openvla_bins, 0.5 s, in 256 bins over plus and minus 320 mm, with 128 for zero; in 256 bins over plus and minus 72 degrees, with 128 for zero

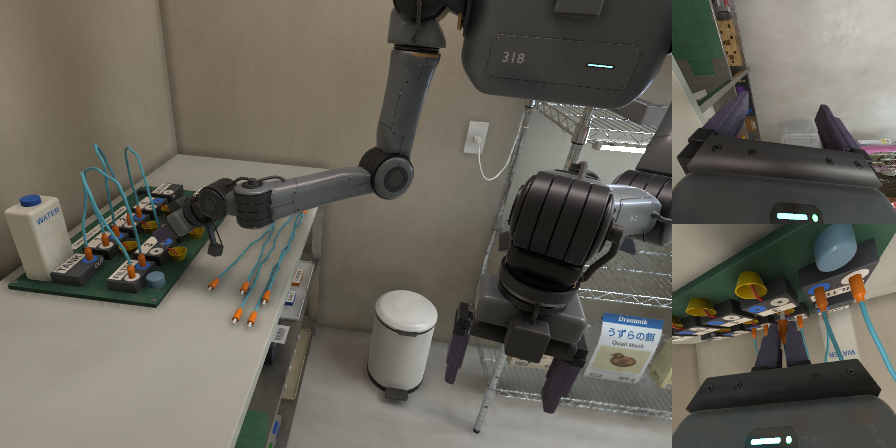R -392 22 938, -77 35 53, -38 41 -83, 12. L 184 176 463, -6 88 48, 95 20 -25, 94. Base. Camera 590, 6 -88 -48

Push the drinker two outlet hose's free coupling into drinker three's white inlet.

121 131 134 134 126 130 0 128 128 128 128 128 128 255 128 128 128
